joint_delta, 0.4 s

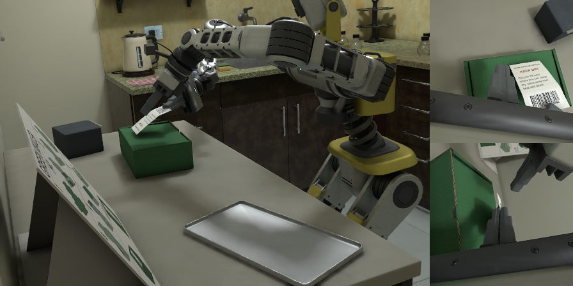R joints 117 50 -126 126 -12 -27 35, 497 -56 138, 71 67 -20, 26 1 97, 0. L joints 116 23 -103 93 -102 61 59, 568 22 157, 64 -21 -74, -31 -95 0, 0. Torso joints 301. Base. Camera 732 1276 447, -25 -92 -30, -96 28 -7

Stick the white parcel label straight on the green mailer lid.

R473502507497478495501501 L498464489471501490510501 B500500500
